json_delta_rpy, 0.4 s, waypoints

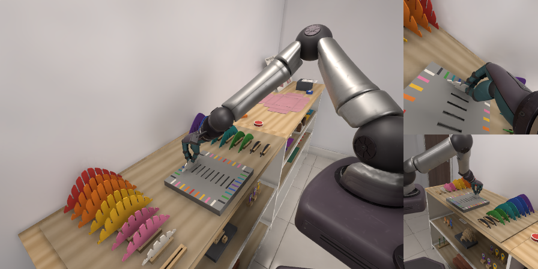R 561 159 70, 9 2 -100, 97 24 9, 0, tips 15 40 124, 24 52 126, 6 53 125, -10 43 56, -22 42 51. Base. Camera 14 503 524, 71 -52 -48, -61 -79 -5

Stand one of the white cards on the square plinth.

{"arm": {"position": {"x": 0.1, "y": -0.3, "z": -12.8}, "rotation": {"roll": -0.1, "pitch": 0.0, "yaw": 0.0}, "thumb": {"thumb_x": 3.0, "thumb_y": 17.0, "thumb_z": -6.0}, "index": {"index_x": -2.4, "index_y": -8.3, "index_z": -3.2}, "middle": {"middle_x": -1.0, "middle_y": -10.0, "middle_z": -5.0}, "ring": {"ring_x": -0.1, "ring_y": 0.2, "ring_z": -0.1}, "little": {"little_x": 1.1, "little_y": -1.8, "little_z": 1.4}}, "base": {"forward": 0.3, "left": -0.3, "turn_left": 0.0}}
